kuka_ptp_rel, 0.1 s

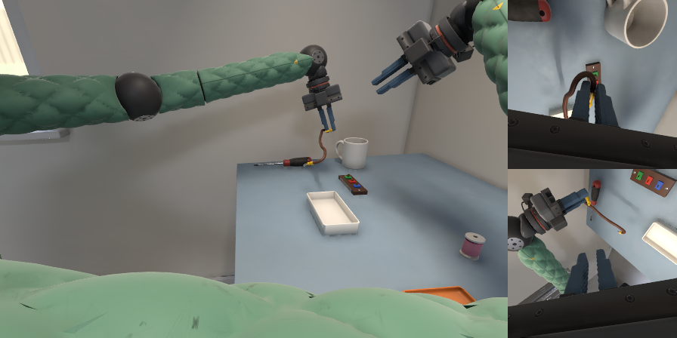R joints 58 50 -23 87 -76 92 -126, 856 -420 296, 23 75 -62, -31 -55 -78, 14. L joints 86 -10 -68 37 -97 86 -120, 983 -284 159, -1 -33 -94, 25 -91 32, 9. Torso joints 566. Camera 204 -468 341, 79 48 -38, 50 -86 -4

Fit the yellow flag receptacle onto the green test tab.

R: PTP_REL {A1 1.44, A2 -1.72, A3 -1.12, A4 -2.52, A5 -1.13, A6 -0.04, A7 -0.93}
L: PTP_REL {A1 0.14, A2 -0.25, A3 1.57, A4 -0.43, A5 1.55, A6 -0.44, A7 -2.97}
L: GRIP(0.4)
